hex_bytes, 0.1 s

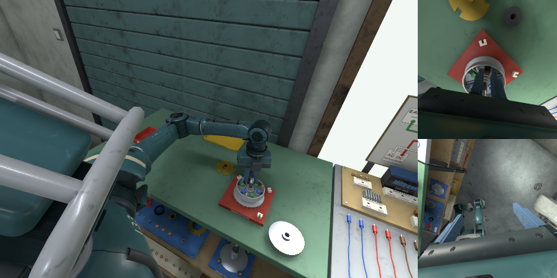R 207 311 -128, 0 100 0, 17 0 -98, 110. L 178 547 523, 0 100 -1, 100 0 2, 16. Base. Camera 633, 3 58 81, 100 -4 0

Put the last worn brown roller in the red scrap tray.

8008008008008008000008017FF813800800800DB2800800800
